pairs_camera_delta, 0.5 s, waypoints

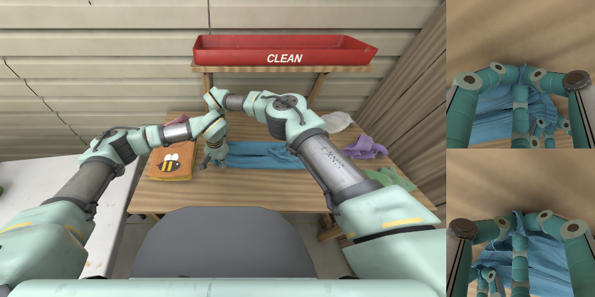R -11 -19 723, 7 68 73, 100 -4 -5, 4, tips 0 -10 143, 9 5 144, -8 4 142. L -18 62 651, 7 56 82, -100 5 6, 3, tips 0 9 143, 8 -5 143, -9 -5 143. Base. Head 0 48. Camera 539, 0 -67 -75

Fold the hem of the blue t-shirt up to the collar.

R: position x=+4 y=-8 z=-9 rotation rx=+1.8 ry=-0.7 rz=+0.2 grip=+24 thumb thumb_x=+0 thumb_y=+25 thumb_z=-18 index index_x=-32 index_y=-19 index_z=-30 middle middle_x=+30 middle_y=-17 middle_z=-27 | L: position x=+4 y=-7 z=-9 rotation rx=+1.1 ry=-0.8 rz=+0.6 grip=+27 thumb thumb_x=+0 thumb_y=-24 thumb_z=-17 index index_x=-32 index_y=+18 index_z=-30 middle middle_x=+32 middle_y=+18 middle_z=-29 | base forward=+0 left=+0 turn_left=+0.0
